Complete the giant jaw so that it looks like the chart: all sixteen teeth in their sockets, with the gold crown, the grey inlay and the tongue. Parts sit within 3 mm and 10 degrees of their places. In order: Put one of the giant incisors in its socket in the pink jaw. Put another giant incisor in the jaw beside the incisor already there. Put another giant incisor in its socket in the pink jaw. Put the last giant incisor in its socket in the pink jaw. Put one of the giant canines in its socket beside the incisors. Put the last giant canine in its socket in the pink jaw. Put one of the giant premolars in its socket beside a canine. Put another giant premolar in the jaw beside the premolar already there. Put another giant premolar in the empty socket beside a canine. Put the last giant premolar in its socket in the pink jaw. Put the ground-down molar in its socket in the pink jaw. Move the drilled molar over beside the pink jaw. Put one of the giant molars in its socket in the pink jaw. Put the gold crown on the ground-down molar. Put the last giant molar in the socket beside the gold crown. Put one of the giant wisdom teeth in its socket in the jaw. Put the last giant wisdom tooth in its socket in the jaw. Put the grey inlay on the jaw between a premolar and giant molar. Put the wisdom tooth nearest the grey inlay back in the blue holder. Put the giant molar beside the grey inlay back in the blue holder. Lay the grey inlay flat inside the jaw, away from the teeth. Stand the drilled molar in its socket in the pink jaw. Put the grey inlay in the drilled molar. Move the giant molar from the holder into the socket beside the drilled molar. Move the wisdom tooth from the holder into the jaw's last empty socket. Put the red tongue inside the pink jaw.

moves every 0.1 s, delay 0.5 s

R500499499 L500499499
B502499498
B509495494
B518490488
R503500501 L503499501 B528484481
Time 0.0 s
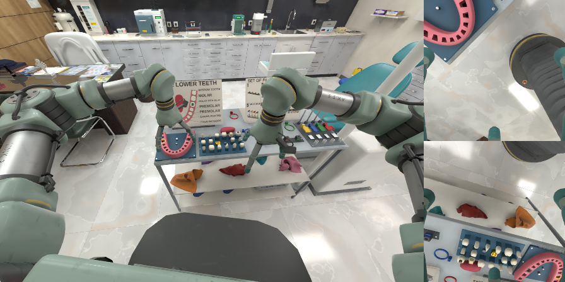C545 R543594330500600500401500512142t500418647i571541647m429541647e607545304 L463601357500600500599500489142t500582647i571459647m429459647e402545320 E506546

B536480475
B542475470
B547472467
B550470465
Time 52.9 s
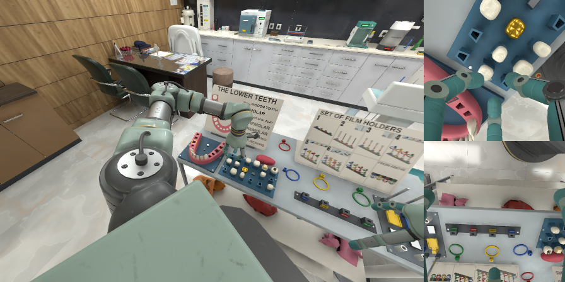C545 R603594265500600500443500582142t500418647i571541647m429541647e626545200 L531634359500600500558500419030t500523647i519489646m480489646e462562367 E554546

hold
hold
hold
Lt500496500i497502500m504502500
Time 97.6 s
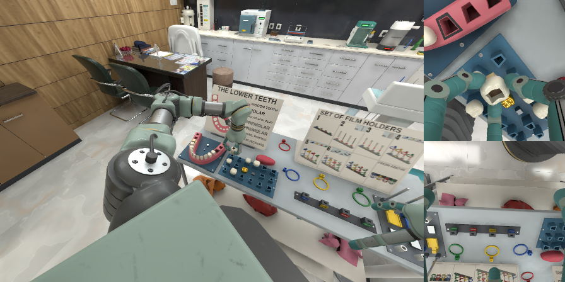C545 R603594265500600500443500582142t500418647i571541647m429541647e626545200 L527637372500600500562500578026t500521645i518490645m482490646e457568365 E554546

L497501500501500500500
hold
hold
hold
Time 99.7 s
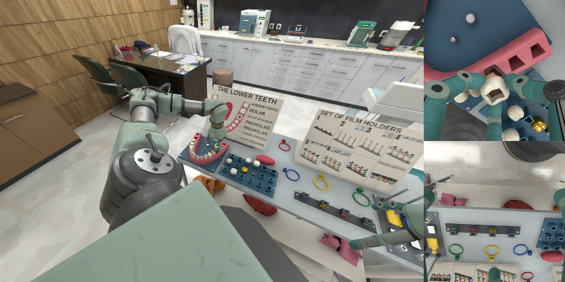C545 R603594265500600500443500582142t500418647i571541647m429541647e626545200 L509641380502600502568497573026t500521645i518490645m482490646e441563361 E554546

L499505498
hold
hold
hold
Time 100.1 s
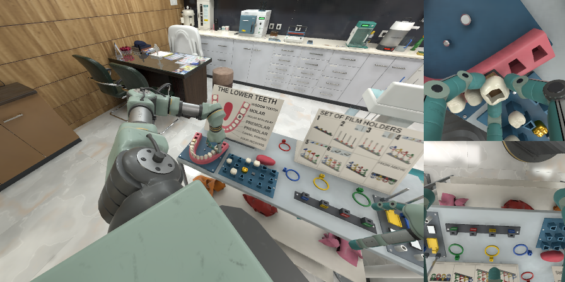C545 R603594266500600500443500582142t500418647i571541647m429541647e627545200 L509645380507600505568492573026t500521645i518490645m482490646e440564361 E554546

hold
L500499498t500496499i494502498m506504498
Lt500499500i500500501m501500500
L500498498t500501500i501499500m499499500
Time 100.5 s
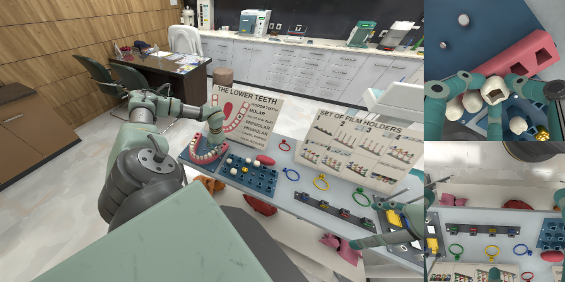C545 R603594266500600500443500582142t500418647i571541647m429541647e627545200 L509647380507600505568492573026t500522645i518490645m482490646e440565361 E554546

L500494498t500502500i502498500m498498500
L501478498i502499500
L505461497500504501500
L520454491501515502500
L537459483501527503500
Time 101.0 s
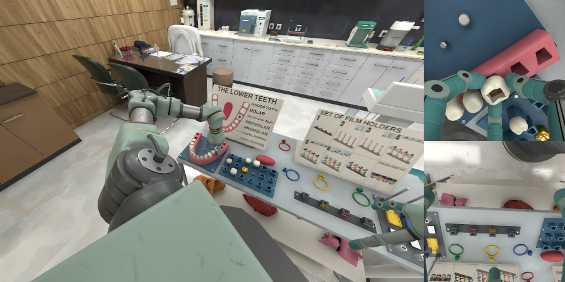C545 R603594266500600500443500582142t500418647i571541647m429541647e627545200 L509647380507600505568492573027t500523646i518490645m481490646e440565361 E554546

L553473476501538503500
L561485473500544504500
L565494472500547504500t500501500i501498500m498499500
L565497472500548504500t500502500i502498500
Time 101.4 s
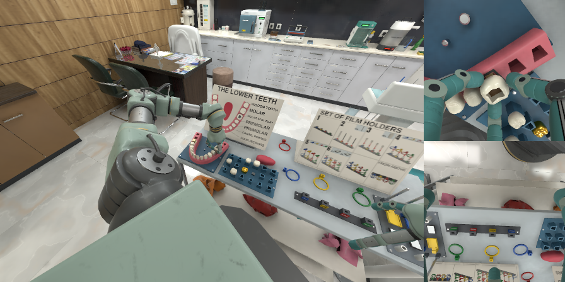C545 R603594265500600500443500582142t500418647i571541647m429541647e627545200 L509643379507600505568492573032t500524646i521489646m479488646e439563361 E554546

L565498472500548503500i502498501
L564498472500548503500t500502501m498499501
L563503472500547502500i501499501
L560510473500544502500
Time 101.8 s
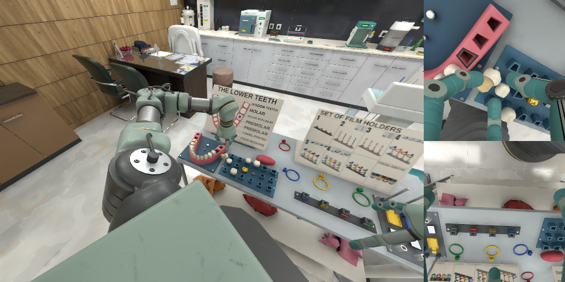C545 R603594266500600500443500582142t500418647i571541647m429541647e627545200 L522633374505600504588494546032t500524646i521489646m479488646e450565364 E554546

L547525479499534502500
L532537485500523501500
L516542492500512500500
L506539495
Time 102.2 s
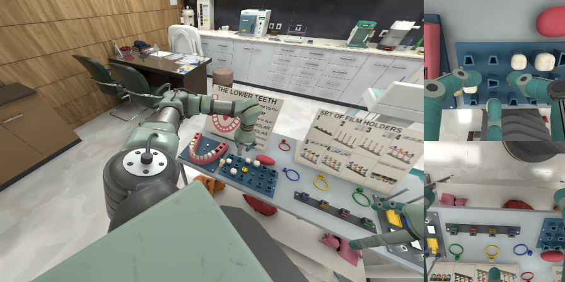C545 R603594265500600500443500582142t500418647i571541647m429541647e626545200 L542633366502600501600498497037t500526646i523487646m477487646e470568367 E554546

L501526498
L499514499
hold
L499500499500500500500
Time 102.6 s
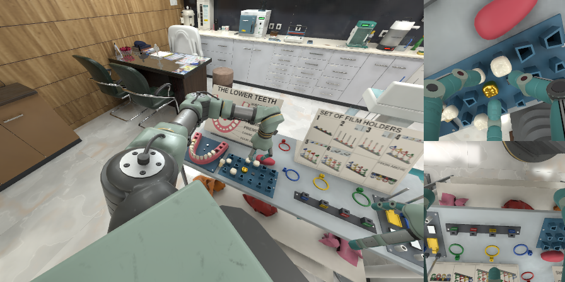C545 R602594266500600500443500582142t500418647i571541647m429541647e626545200 L558639359500600500591500458039t500527647i523487647m476487647e488570365 E554546

hold
hold
Lt500495500i496502500m504502500
Li495503500m505503500
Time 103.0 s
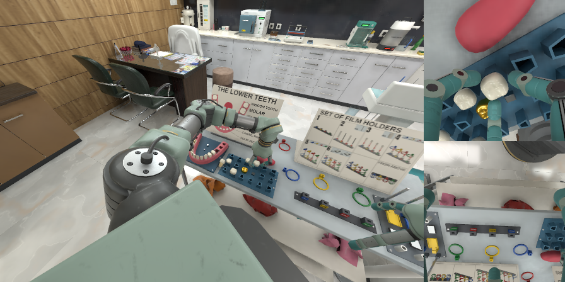C545 R602594265500600500443500582142t500418647i571541647m429541647e626545200 L560649358500600500588500453039t500527647i523487647m476487647e491576363 E554546

Lt500494500i495503500m505503500
Lt500494500i495503500m505503500
Lt500497499i496502498m504502498
Lt500494497i491505496m509505496
Lt500490495i486508493m514508493
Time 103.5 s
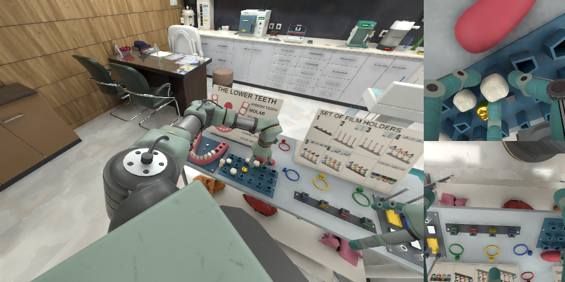C545 R602594265500600500443500582142t500418647i571541647m429541647e626545200 L560649358500600500588500453037t500526647i523487647m477487647e490576363 E554546

Lt500489495i485508493m515508493
L500496499
L499482499m514508493
L497467500500497500500
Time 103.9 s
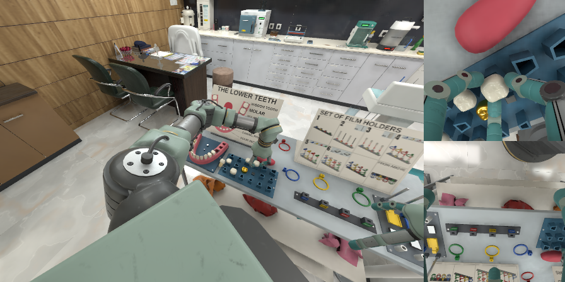C545 R602594265500600500443500582142t500418647i571541647m429541647e626545200 L560649358500600500588500453029t500522648i520489648m480489648e491576363 E554546

L485459508500488500500
L471460516500476500500
L458472524500465500500
L451483528500459500500
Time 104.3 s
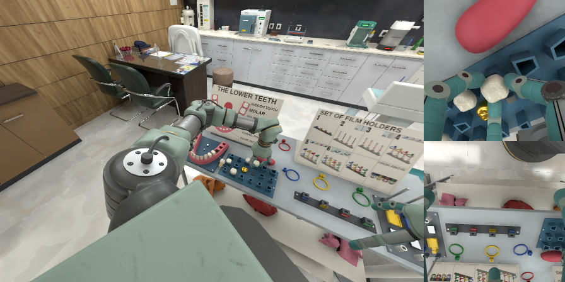C545 R602594265500600500443500582142t500418647i571541647m429541647e626545200 L560649358500600500588500453027t500521646i519490647m481489647e490576363 E554546

L448493530500456500500
L447497531500456500500
L447498531500455500500
L448498531500456500500
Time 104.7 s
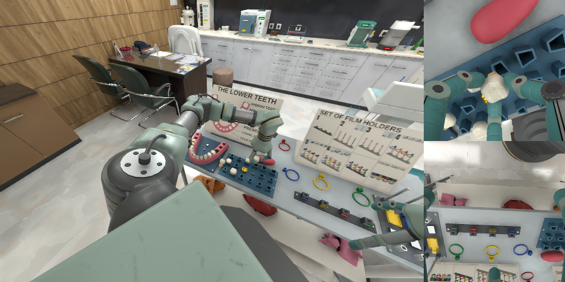C545 R602594265500600500443500582142t500418647i571541647m429541647e626545200 L557640360500600500592500462027t500521646i519490647m481489647e486571365 E554546

L449498530500457501500
L451498528500459501500
L456500525500463501500
L462502521500468500500
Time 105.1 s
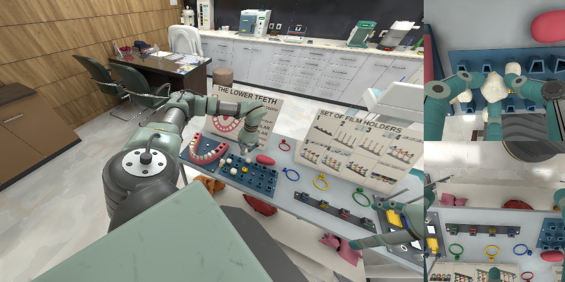C545 R602594265500600500443500582142t500418647i571541647m429541647e626545200 L542636369500600500600500506027t500521646i519490647m481489647e471569366 E554546

L471508516501475500500
L480512511501483500500
L489511506500490500500
L494506502
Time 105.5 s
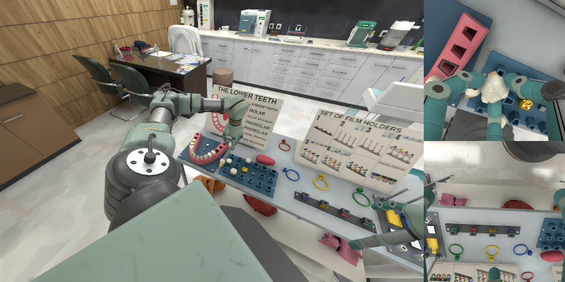C545 R603594265500600500443500582142t500418647i571541647m429541647e626545200 L526636379500600500587500550027t500521646i519490647m481489647e457567365 E554546

hold
hold
hold
L500500499501499500500
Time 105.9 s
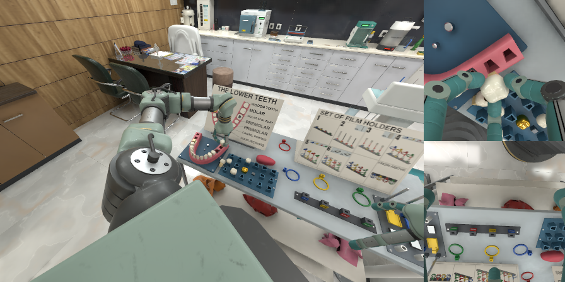C545 R603594265500600500443500582142t500418647i571541647m429541647e627545200 L516638385500600500567500574027t500521646i519490647m481489647e450566364 E554546

L500503499502498500500
L500507499
L500510498
L500512498i485507493m515507493
L500513498
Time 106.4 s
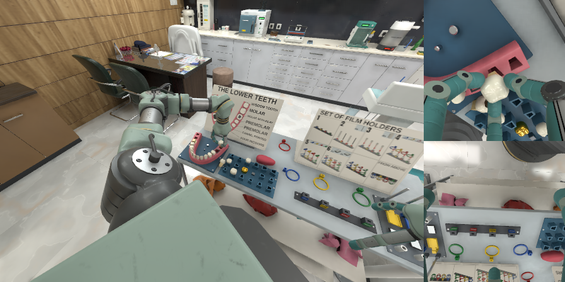C545 R603594265500600500443500582142t500418647i571541647m429541647e626545200 L514640386500600500564500577027t500521646i519490647m481489647e449567363 E554546

L499511499
L499508499500500499500
L500504499
hold
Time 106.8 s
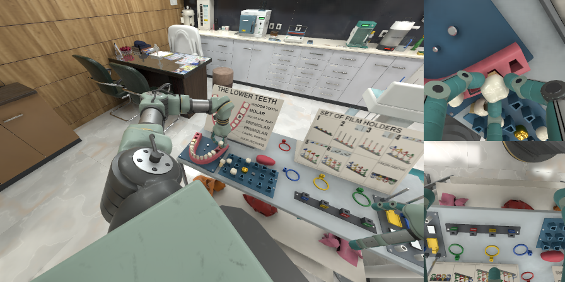C545 R603594265500600500443500582142t500418647i571541647m429541647e626545200 L515642386500600501563499578027t500521646i519490647m481489647e449567363 E554546

hold
hold
Lt500495498i492503497m507504497
Lt500499500i499500500m501500500
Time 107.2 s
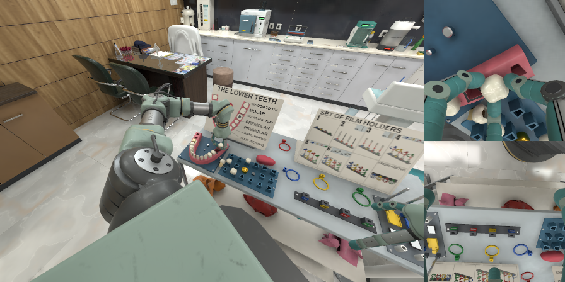C545 R603594265500600500443500582142t500418647i571541647m429541647e626545200 L515646386500600501563499578027t500521646i519489647m481489647e450569363 E554546

L500497499t500502500i501499500m499499500
L500494498t500503500i502499500m498499500
L500481497500501500500t500504500i503498500m497498500
L503467494500504500500t500505500i504497500m496498500
L512461485500515500500
L522464473500527501500
L531476463500538501500
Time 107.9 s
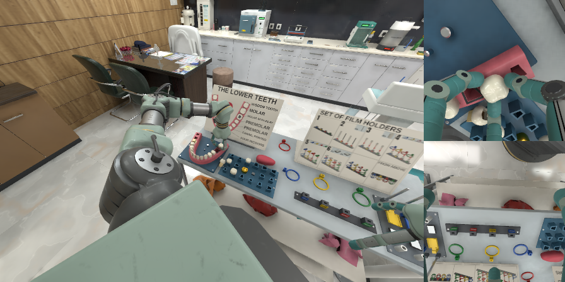C545 R603594266500600500443500582142t500418647i571541647m429541647e626545200 L515646387501600501563499578030t500522647i520489647m480488647e450569363 E554546

L536486458500544501500i500500499
L538493457500546500500
L539497456500547500500
L539498456500547500500
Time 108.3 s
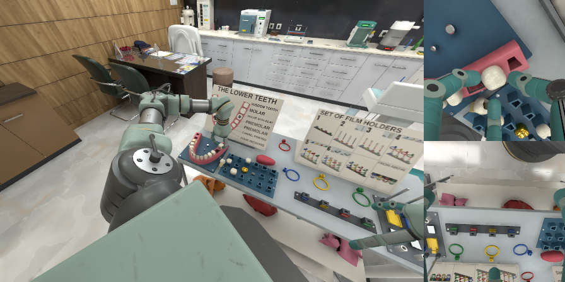C545 R603594265500600500443500582142t500418647i571541647m429541647e626545200 L516639385501600501566499575039t500527647i524486647m476486647e449567363 E554546

L538500456500546501500
L536505457500545501500
L533513461500541500500
L525525469499531500500
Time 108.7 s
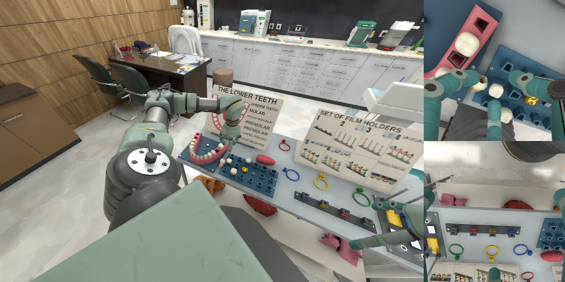C545 R603594266500600500443500582142t500418647i571541647m429541647e626545200 L526634374500600501591499541040t500528647i524486647m476486647e456566365 E554546

L516535480499520500500
L508537489500510500500
L503533495
L500522498
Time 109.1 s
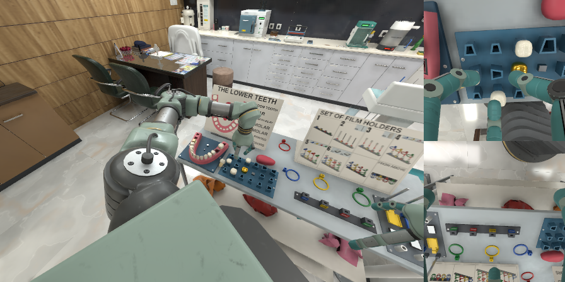C545 R603594266500600500443500582142t500418647i571541647m429541647e626545200 L537634361500600501600500492040t500528647i524486646m476486647e467568366 E554546

hold
hold
hold
hold
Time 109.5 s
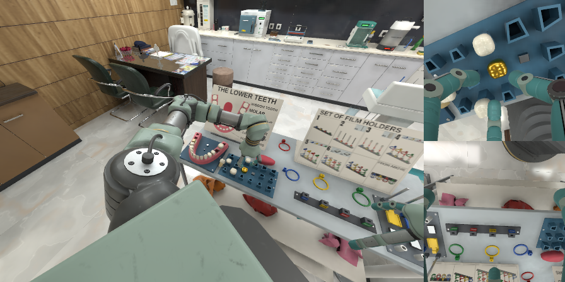C545 R602594266500600500443500582142t500418647i571541647m429541647e626545200 L544643353500600500594500465040t500528647i524486646m475486647e475573366 E554546

L500506498
L500513498500501500500
L500518498
L500517498500502500500
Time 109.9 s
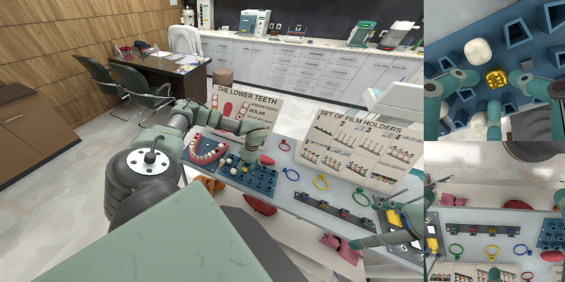C545 R602594265500600500443500582142t500418647i571541647m429541647e626545200 L544649353500600500593500464040t500528647i524486646m475486647e476576365 E554546

L500511498
hold
hold
hold
L499499499
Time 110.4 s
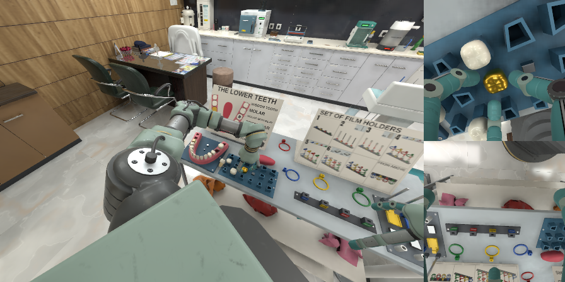C545 R603594266500600500443500582142t500418647i571541647m429541647e626545200 L544652353500600500593500463040t500528647i524486646m475486647e476578364 E554546

hold
hold
hold
hold
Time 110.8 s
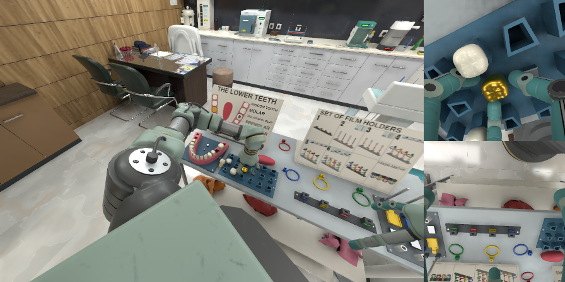C545 R602594266500600500443500582142t500418647i571541647m429541647e626545200 L545656353500600500593500462040t500528647i524486646m475486647e477579364 E554546

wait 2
Lt500495500i496502500m505503499
hold
Lt500495500
Lt500495500i496502500m504502500
Lt500499500i499501500m501501500
Lt500496498i494504497m506504497
Lt500492496i489506495m512507494
Lt500490495i486507493m514508493
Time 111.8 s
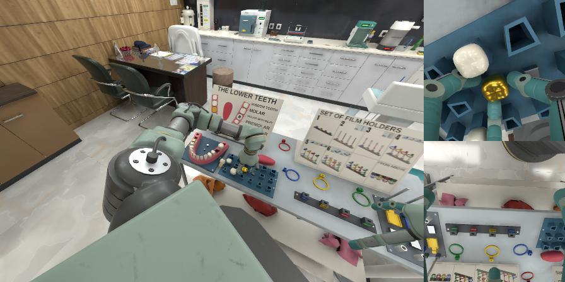C545 R603594266500600500443500582142t500418647i571541647m429541647e626545200 L544656353500600500593500462034t500524647i522487646m478488647e477579364 E554546

L499489499i487505495
L499471499t500493497
L492455504500494500500i488503496m514507494
L480448512500485500500
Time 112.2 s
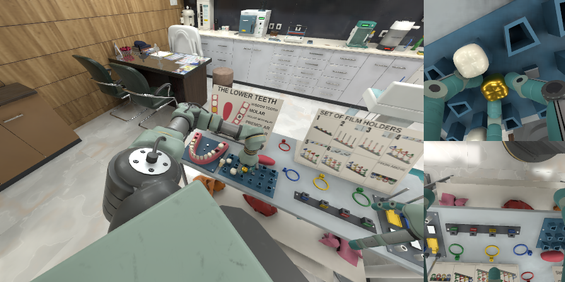C545 R603594266500600500443500582142t500418647i571541647m429541647e626545200 L544656353500600500593500462031t500522647i521488647m480488647e477579364 E554546

L465455521500474500500i488503495m514507493
L452470529500465500500
L445484534500459500500
L441494536500456500500
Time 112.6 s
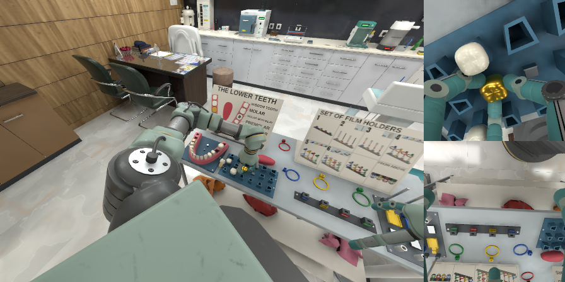C545 R602594266500600500443500582142t500418647i571541647m429541647e626545200 L544653353500600500593500462026t500520645i519491645m480489646e476578364 E554546

L440498536500456500500
L440498537500455500500i487502495m515507493
L441498536500455500500
L441498537500455500500
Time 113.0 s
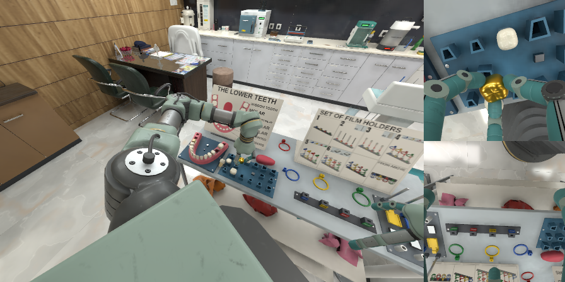C545 R602594266500600500443500582142t500418647i571541647m429541647e626545200 L536640358500600500598500483026t500520645i519490645m480489646e466570366 E554546

L440498537500456500500
L440498537500456500500
L440498536500456500500
L442498535500456500500
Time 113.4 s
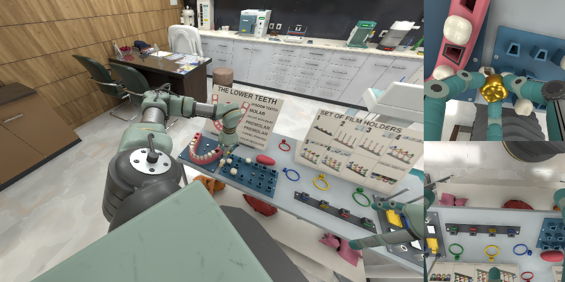C545 R603594266500600500443500582142t500418647i571541647m429541647e627545200 L519639370500600500596500529026t500519645i519490645m480489646e449566364 E554546

L445498533501459501500t500494498i487501495
L451498530501463501500
L459501524501470501500t500495498m514506494
L469506518500477500500
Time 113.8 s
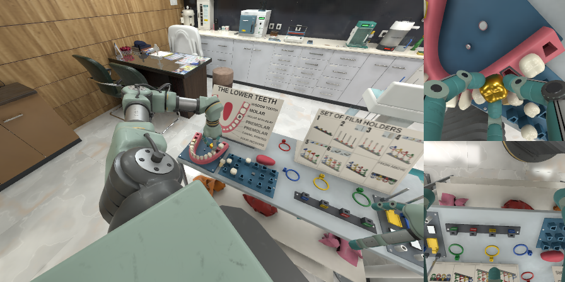C545 R603594266500600500443500582142t500418647i571541647m429541647e627545200 L500638382500600500571500570026t500519645i519490645m480489646e436560360 E554546

L479508511500485500500
L489506506m516506493
hold
L499500500501499500500
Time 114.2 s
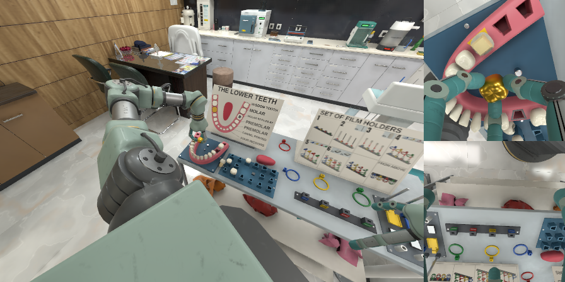C545 R603594265500600500443500582142t500418647i571541647m429541647e627545200 L483638393500600500533500594026t500519645i519489645m480489646e428554356 E554546

Lm515506493
Li487501495
L499498498
Lm516506493
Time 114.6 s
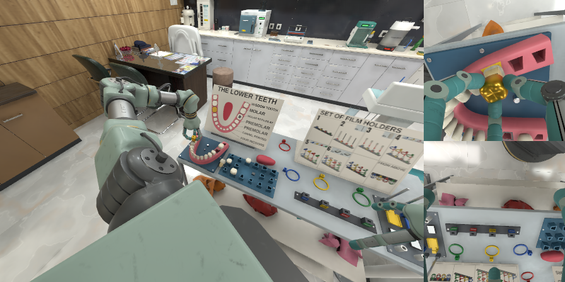C545 R603594265500600500443500582142t500418647i571541647m429541647e627545200 L475641398500600500513500599026t500519645i518489645m480489646e426552355 E554546

L499499499498502500500t500496499
L500501500493506499500
L500502500492507498500
L500504500493506498500
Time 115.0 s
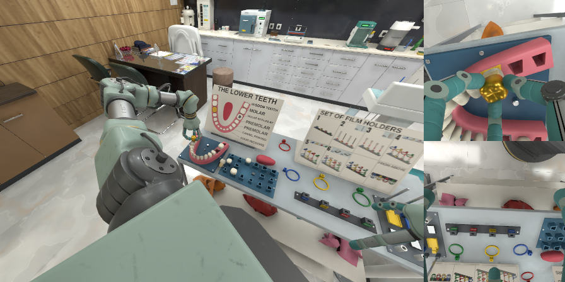C545 R603594265500600500443500582142t500418647i571541647m429541647e627545200 L475641398500600500512500599026t500519645i518489645m480489646e426553355 E554546

L500505499m516505493
L500506498
L500506498
L499506498
L499506499
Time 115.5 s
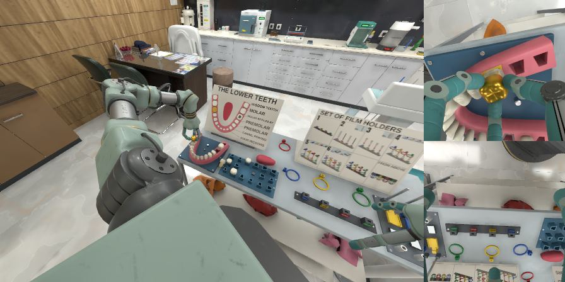C545 R603594265500600500443500582142t500418647i571541647m429541647e627545200 L475642398501600495516504599027t500519645i518489645m480489646e428554356 E554546

L499505499
Lt499497499
hold
L500499498
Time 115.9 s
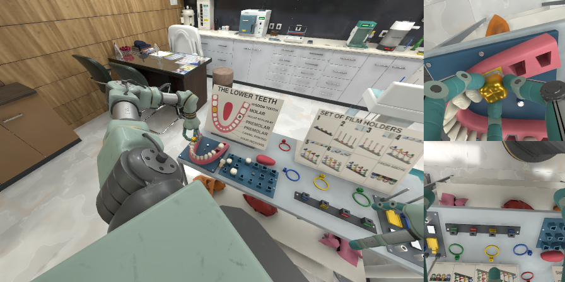C545 R603594265500600500443500582142t500418647i571541647m429541647e627545200 L475644398501600492519507598027t500519645i518489645m480489646e429555357 E554546

hold
Lt499497499m517505493
Lt499497498
Lt499497498m517505492
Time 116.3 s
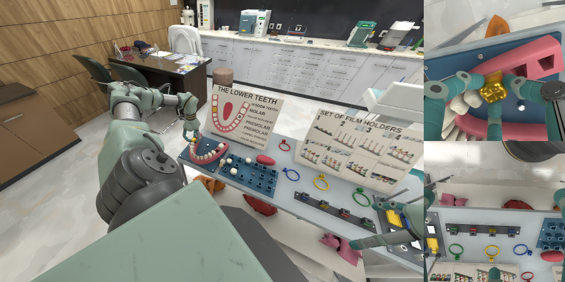C545 R603594265500600500443500582142t500418647i571541647m429541647e627545200 L475646398501600492519507598027t500519646i518489645m480489646e429556357 E554546

Lt499497499
Lt499497499
Lt499497499
Lt499497499
Lt499497499
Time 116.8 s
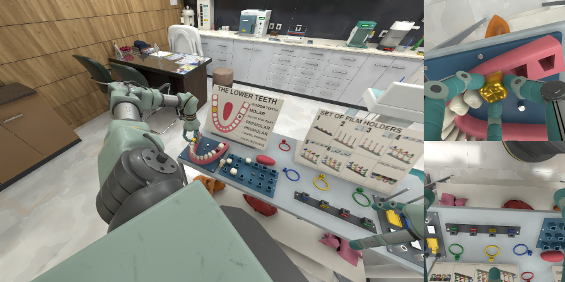C545 R603594265500600500443500582142t500418647i571541647m429541647e627545200 L475646398501600492519507598027t500519645i518489645m480489646e429556357 E554546

Lt499497499
Lt499497499
Lt499497499
L500498498t499498499i492501497m511503495
Lt500499500i498500499m503501499
L500497498t500501500i501499500m499500500
L500496498t500503500i502499500m498499500
L501491498t500504500i502498500m498499500
L503478495500501500500
L510467489501504500500m499499500
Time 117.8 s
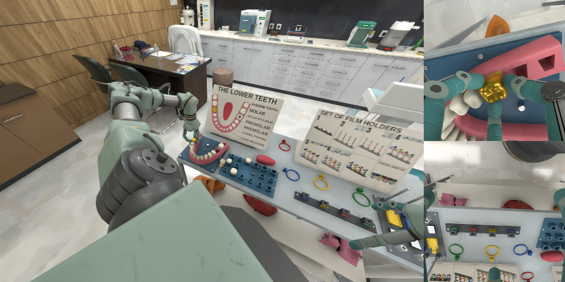C545 R603594265500600500443500582142t500418647i571541647m429541647e627545200 L475646398501600492519507598027t500519645i519489645m480489646e429556357 E554546

L524465475501511500500t500501500m500499500
L538472462502517499500t500502500i501500500
L549483451502522499500t500503501i501499501
L554492446503523499500
